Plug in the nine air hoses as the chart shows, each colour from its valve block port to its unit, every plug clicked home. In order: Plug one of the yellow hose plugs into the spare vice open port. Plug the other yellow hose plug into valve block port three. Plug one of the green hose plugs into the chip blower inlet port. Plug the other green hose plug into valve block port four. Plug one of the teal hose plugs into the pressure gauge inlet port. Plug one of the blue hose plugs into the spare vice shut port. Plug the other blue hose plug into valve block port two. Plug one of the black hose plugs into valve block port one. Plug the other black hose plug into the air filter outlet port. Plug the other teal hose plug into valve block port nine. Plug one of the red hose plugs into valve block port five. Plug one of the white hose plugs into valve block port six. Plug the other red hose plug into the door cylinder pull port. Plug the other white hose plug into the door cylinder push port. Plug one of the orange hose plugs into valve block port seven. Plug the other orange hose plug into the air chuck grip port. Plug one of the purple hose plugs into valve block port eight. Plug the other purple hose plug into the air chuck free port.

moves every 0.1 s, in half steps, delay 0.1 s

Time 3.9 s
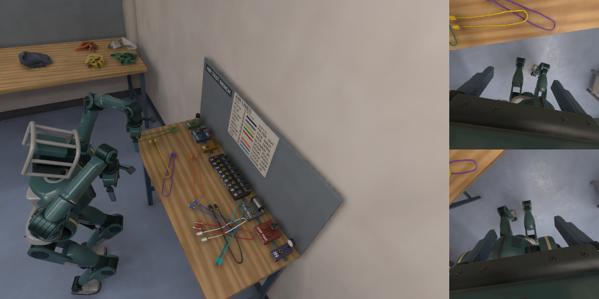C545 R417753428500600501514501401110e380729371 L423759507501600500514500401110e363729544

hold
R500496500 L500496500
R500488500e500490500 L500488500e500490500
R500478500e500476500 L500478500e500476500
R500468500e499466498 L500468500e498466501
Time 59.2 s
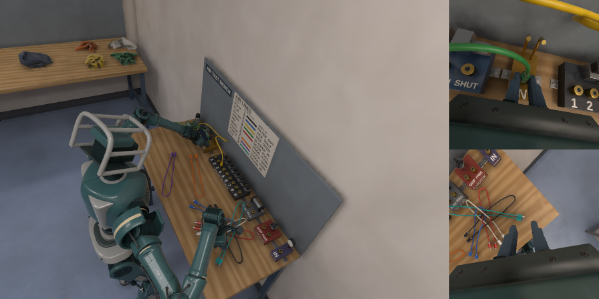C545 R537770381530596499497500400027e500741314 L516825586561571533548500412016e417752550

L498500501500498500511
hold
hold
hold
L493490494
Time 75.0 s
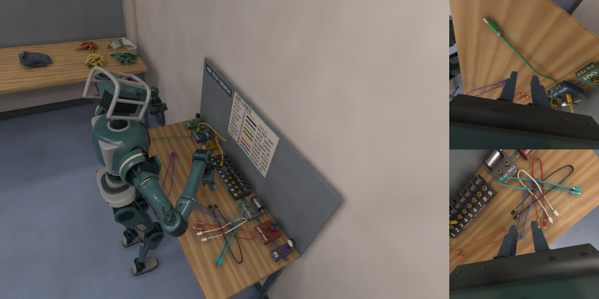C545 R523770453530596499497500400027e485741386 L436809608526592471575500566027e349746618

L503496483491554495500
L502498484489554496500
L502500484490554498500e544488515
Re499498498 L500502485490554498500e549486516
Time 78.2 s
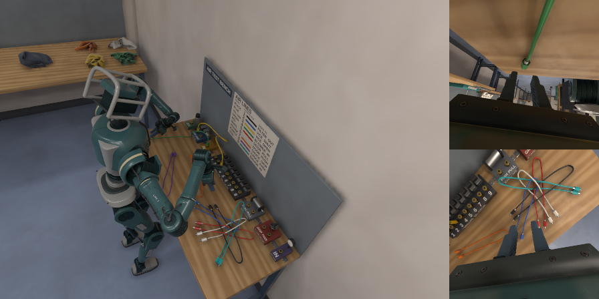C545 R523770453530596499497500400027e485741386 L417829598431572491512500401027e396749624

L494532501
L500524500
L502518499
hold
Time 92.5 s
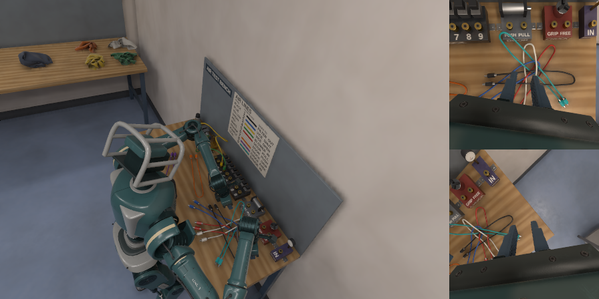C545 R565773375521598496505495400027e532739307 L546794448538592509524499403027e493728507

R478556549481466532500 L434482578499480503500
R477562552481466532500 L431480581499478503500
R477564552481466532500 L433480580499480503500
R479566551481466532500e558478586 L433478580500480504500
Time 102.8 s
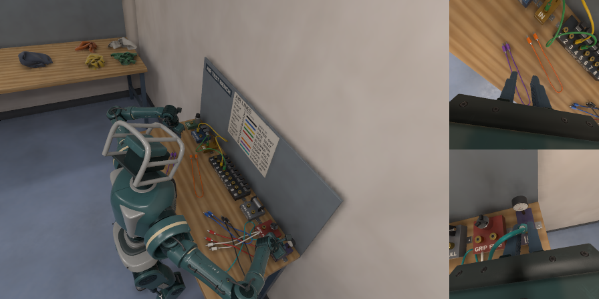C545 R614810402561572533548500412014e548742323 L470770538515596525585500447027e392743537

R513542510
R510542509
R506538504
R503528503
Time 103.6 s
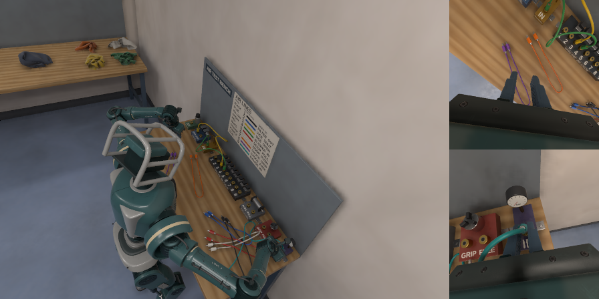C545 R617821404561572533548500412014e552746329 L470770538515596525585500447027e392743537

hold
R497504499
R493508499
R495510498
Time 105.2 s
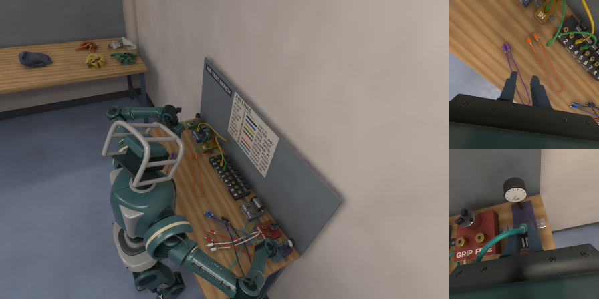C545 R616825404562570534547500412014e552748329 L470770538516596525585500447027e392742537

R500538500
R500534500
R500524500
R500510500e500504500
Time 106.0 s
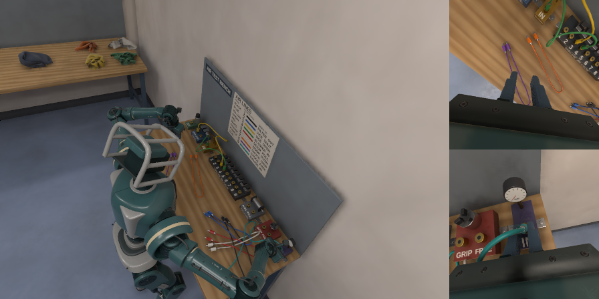C545 R616825404562571533547500412014e552749329 L470770538515596525585500447027e392744537

R498514501
R498510501
hold
hold
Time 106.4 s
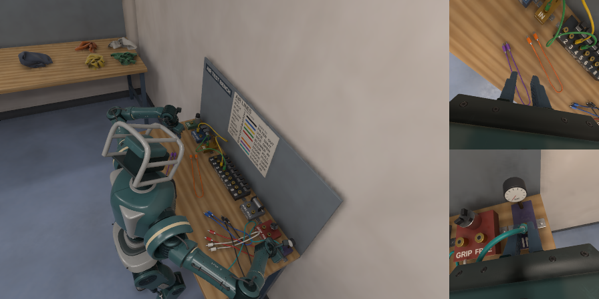C545 R616825404562571533547500412014e552749329 L470770538516596525585500447027e392743537

R498512501
hold
R498508501
R498502501499498503510
R498502501499498503507
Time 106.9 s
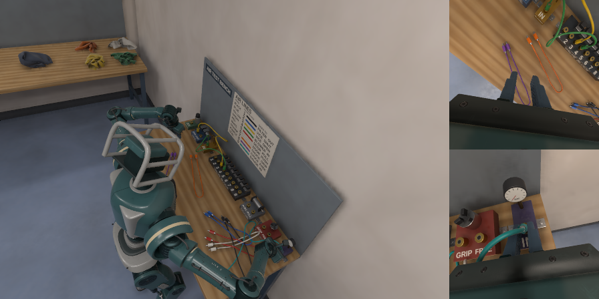C545 R616825404562571533548500412014e552749329 L470770538516596525585500447027e392743537

hold
R500498500
hold
R500496500
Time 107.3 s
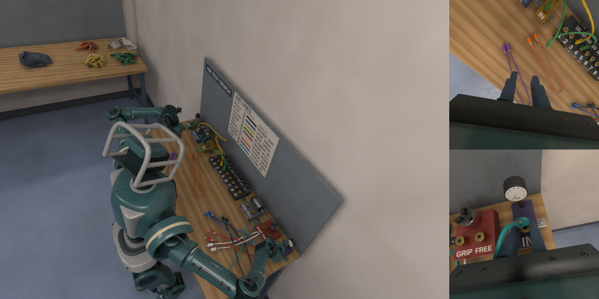C545 R616825404561572534548500412021e552749329 L470770538515596525585500447027e392743537

R500492500500502500479
hold
R500498500500500500500
hold
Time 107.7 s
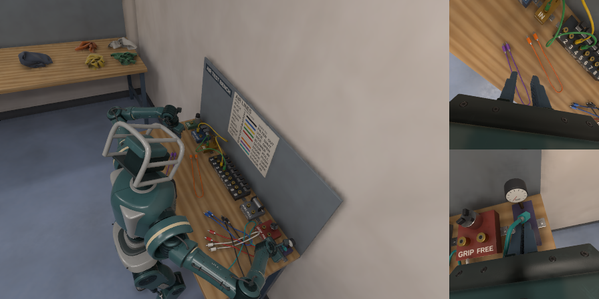C545 R616824404561572533548500412000e552748328 L470770538516596525585500447027e392743537

hold
hold
R502508499
R503516501
R501522502
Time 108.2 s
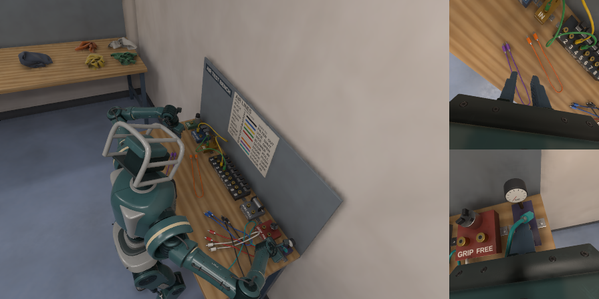C545 R616825404561572533548500412000e552748329 L470770538516596525585500447027e392743537

R499522503
R500522500
R500520500
R500506500
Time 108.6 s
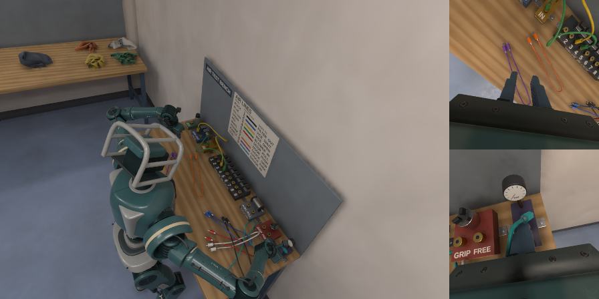C545 R616826404562571533548500412000e552750329 L469770538516596525585500447027e392743537

R500492500
R498486501
R498486501
R499502498
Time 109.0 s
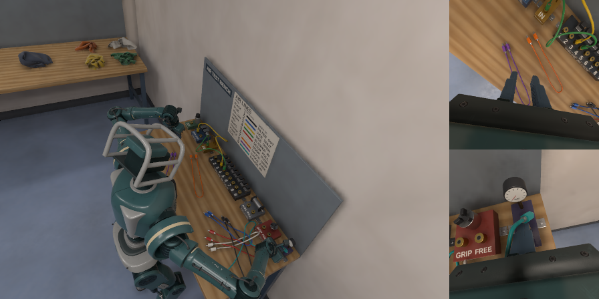C545 R616825404561572533548500412000e552749329 L470770538515596525585500447027e392743537

R500514500
R500508500
R500494500
hold
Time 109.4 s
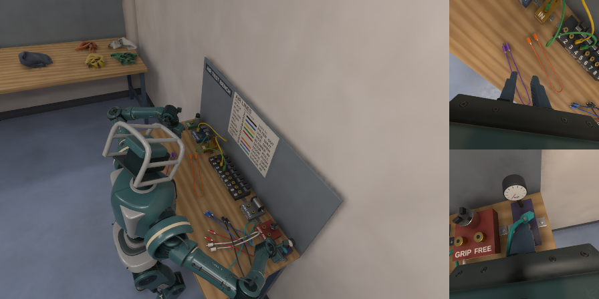C545 R616826404561572533548500412000e552749329 L470770538515596525585500447027e392743537

hold
hold
R500500500500500500527
hold
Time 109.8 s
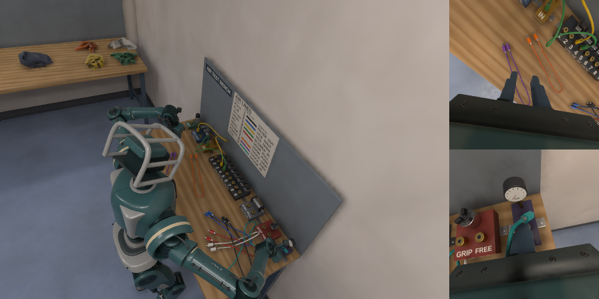C545 R616825404561572533548500412000e552749329 L470770538515596525585500447027e392743537

hold
hold
hold
hold
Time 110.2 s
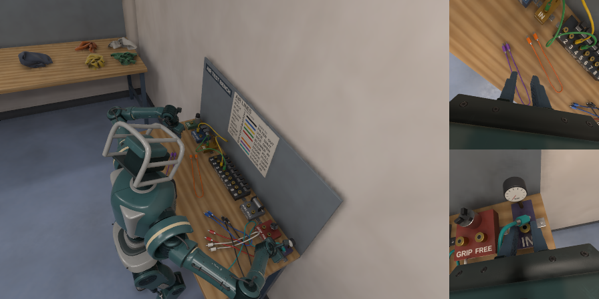C545 R616825404561572533548500412027e552749329 L470770538515596525585500447027e392743537

R497496499
R485480491
R470462483
R450442472
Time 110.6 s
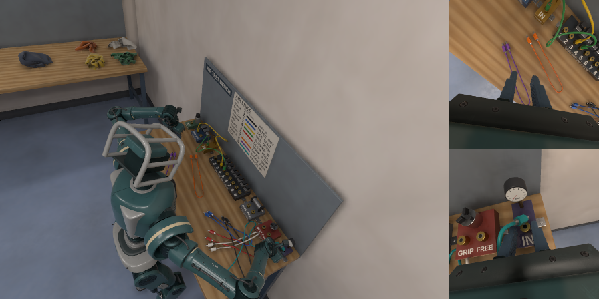C545 R615823403561572533548500412027e551748327 L470770538515596525585500447027e392743537

R437428462499500503500
R429426457492500512500
R423432455485500524500
R421438454481500532500
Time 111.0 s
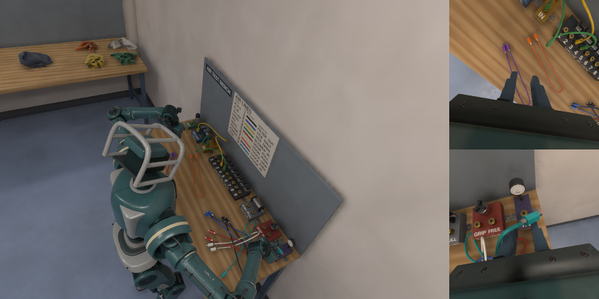C545 R602809396558575532548500412027e540745314 L470770538516596525585500447027e392743537

R418444453480500535500
R430456461483500530500
R448470471486500524500
R471484484491500515500
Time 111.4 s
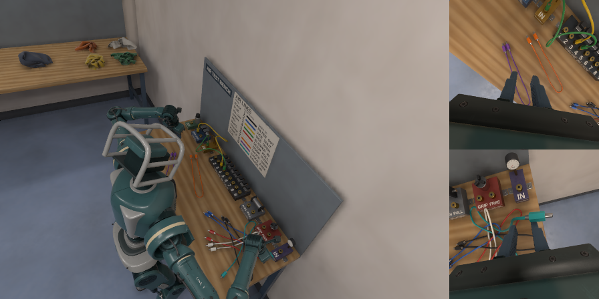C545 R585797386539589521548500412027e532744307 L470770538516596525585500447027e392743537

hold
hold
hold
hold
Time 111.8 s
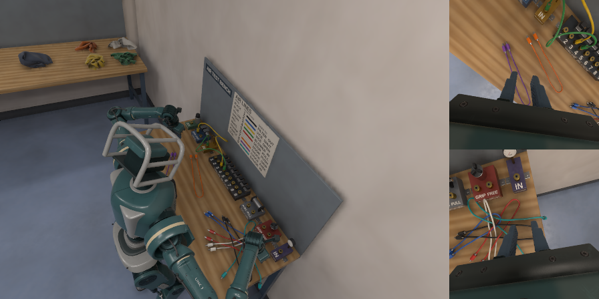C545 R581795385534592518548500412027e532744307 L470770538515596525585500447027e392743537

hold
hold
hold
R504502494502512504500
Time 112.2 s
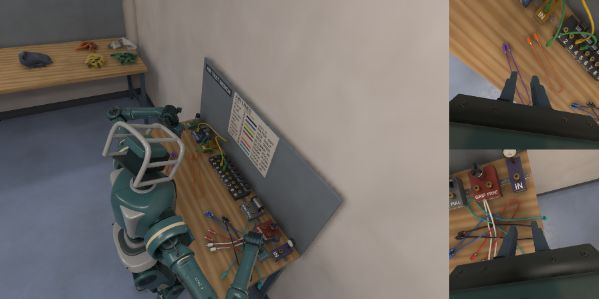C545 R581795385534592518548500412027e532744307 L470770538515596525585500447027e392743537

R509504485502524505500
R513506479504538509500
R515510474505546511500
R516516473506550513500
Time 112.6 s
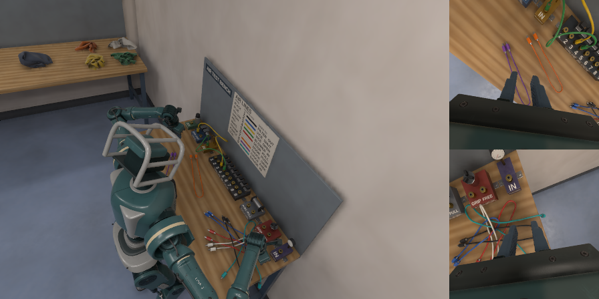C545 R583796382532594514532503405027e532744307 L470770538516596525585500447027e392743537

R517520470506550513500
R516524471503550512500
R514528472503550512500
R514532472506550513500
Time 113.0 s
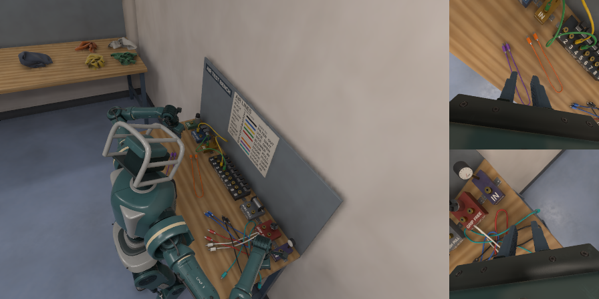C545 R586800376527596506495508400027e533744308 L470770538516596525585500447027e392743537

R514532472506550513500e505496507
R513534475505550511500e509494509
R513534479505550511500e509496511
R511536480504550514500e512500512
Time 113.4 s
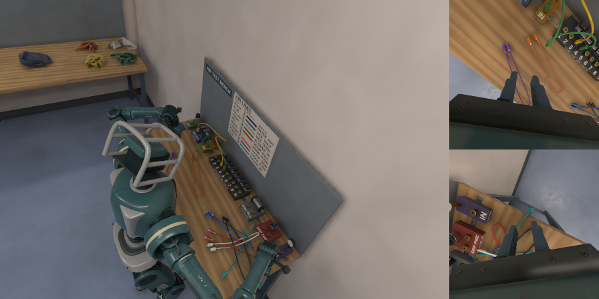C545 R589807370520598501457509410027e535743309 L470770538516596525585500447027e392742537

R508534483504550514500e514502511
R507534486505550511500e512502512
R504534489505550511500e513498514
R505532496505552511500
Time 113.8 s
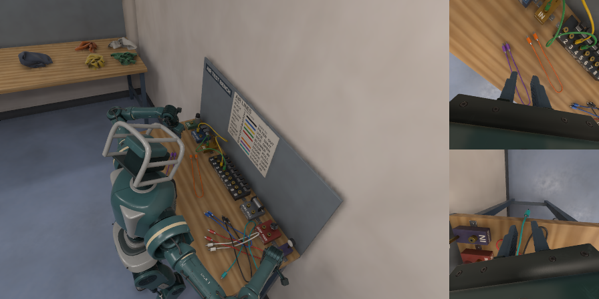C545 R591815366510599498426506433027e538743312 L470770538515596525585500447027e392743537

R502528499505548511500
R499526503504538509500
R501520506502524505500
R500512504502512504500
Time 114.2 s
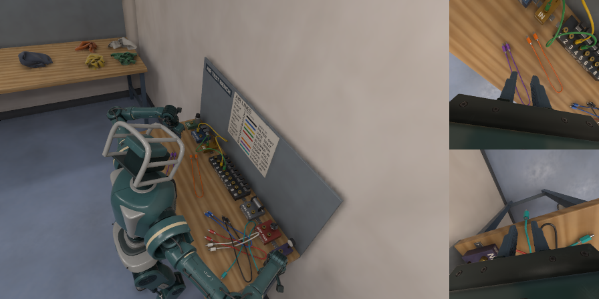C545 R591821366502600500407501463027e541743315 L470770538516596525585500447027e392743537

hold
hold
hold
R492510521500496500492
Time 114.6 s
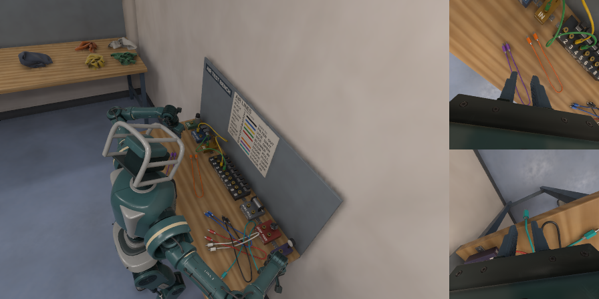C545 R591823366500600500405500468027e542744316 L470770538516596525585500447027e392743537

R485522544500494500500
R480530555500492500500
R480536555500492500500
R484542547500492500500
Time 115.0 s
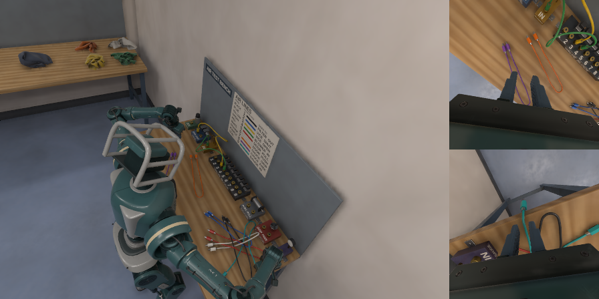C545 R588828375500600500407500463019e545744320 L470770538515596525585500447027e392743537

R488544536500492500500
R493538518
R498530505
R500524500e506500508
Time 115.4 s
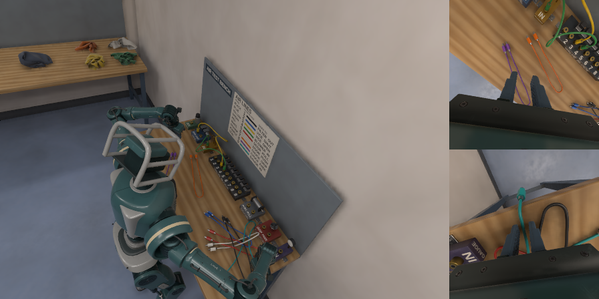C545 R586836381500600500409500460019e550746326 L470770538515596525585500447027e392743537

R500518500
hold
R500504500502500499481
hold
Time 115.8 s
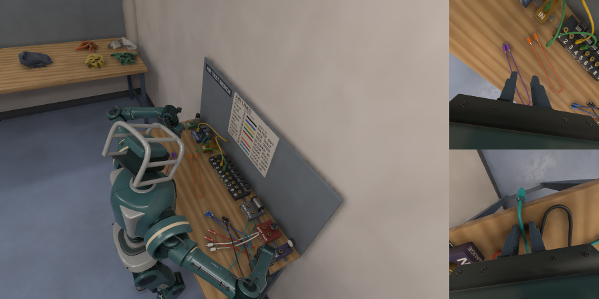C545 R586839381500600500409500460019e551747328 L470770538516596525585500447027e392743537

hold
hold
hold
hold
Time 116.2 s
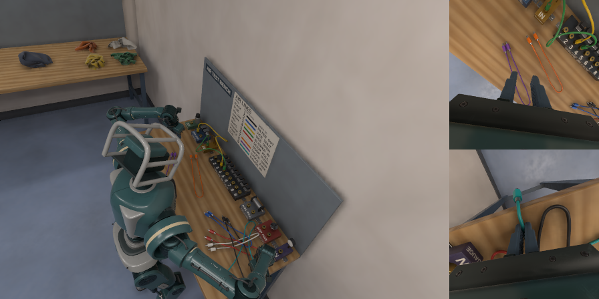C545 R585839381500600500408500460005e551747327 L470770538516596525585500447027e392743537

R502484504
R498464505502502499500
R486442508500514500500
R479432512498526501500
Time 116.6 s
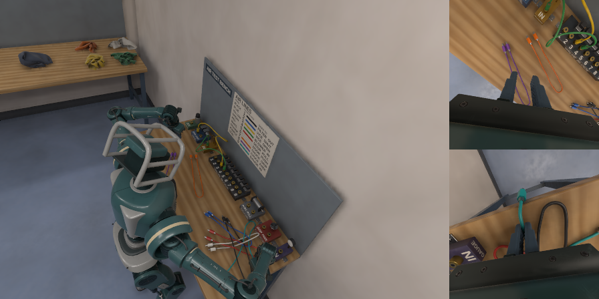C545 R585834382500600501408500461005e550746326 L470770538515596525585500447027e392743537

R472434515500536500500
R466444517501542502500
R461456521501544502500
R458466523501546502500
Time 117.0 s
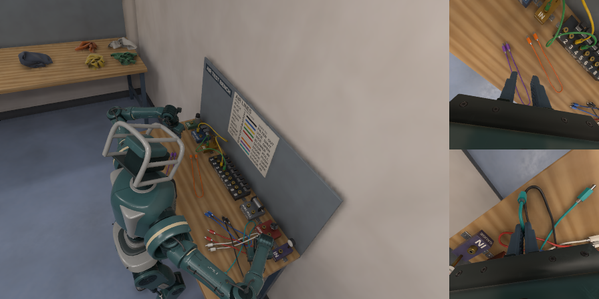C545 R579821385500600500401500488005e547743322 L470770538515596525585500447027e392743537

R454476525498546501500
R452486526498544501500e506490508
R453496527501544502500e508492512
R455508527503546501500
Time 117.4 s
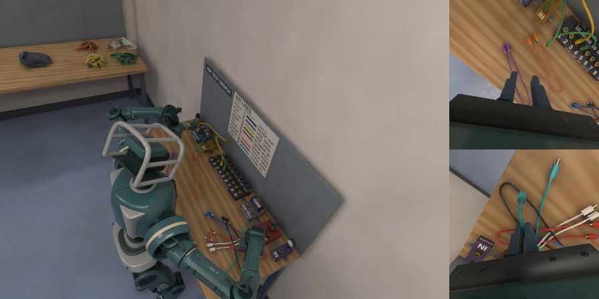C545 R569816391500600500402500522005e547741322 L470770538515596525585500447027e392743537

R454518525501546502500
R456528524501544502500
R460538522500544500500
R463548521500544500500
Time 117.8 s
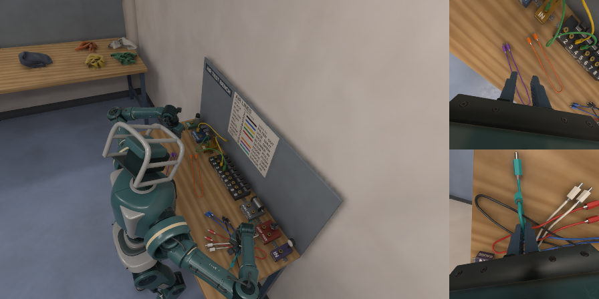C545 R559821396500600500415500553005e550742325 L470770538515596525585500447027e392743537

R469558518500540500500
R475566513501532502500
R484558509503518501500e512516523
R490542507e509512520
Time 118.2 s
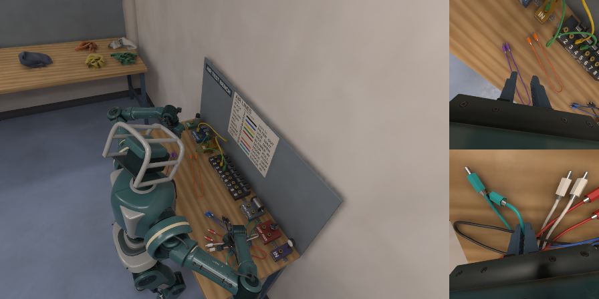C545 R553833400499600500432500574005e553746332 L470770538515596525585500447027e392743537

R495522504
hold
hold
hold
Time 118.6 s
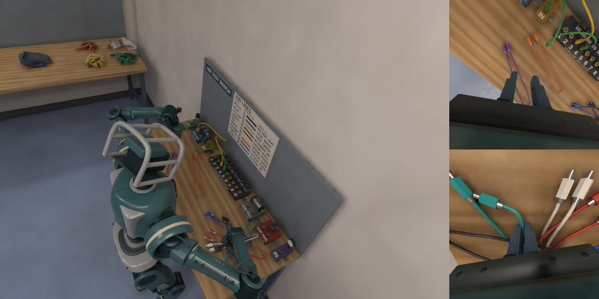C545 R552838400500600501433499574005e555748334 L470770538516596525585500447027e392743537

R500500500500500500517
hold
hold
hold
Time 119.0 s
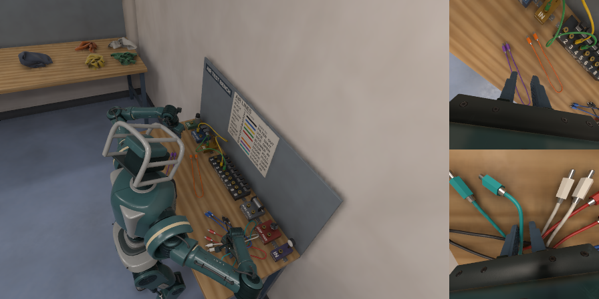C545 R552837400500600501433499574022e555748334 L470770538515596525585500447027e392743537

hold
R498488496
R495468493
R487450486
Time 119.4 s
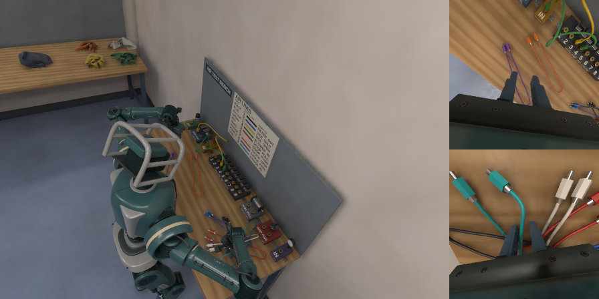C545 R552836400500600501433499574022e554748333 L470770538515596525585500447027e392743537

R476438476
R467432469497500499500
R460434463
R463448466
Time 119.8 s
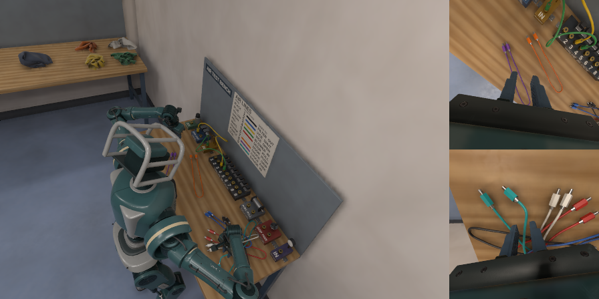C545 R546822394500600500433500574022e549744325 L470770538516596525585500447027e392743537

R470464472
R481478482
hold
hold
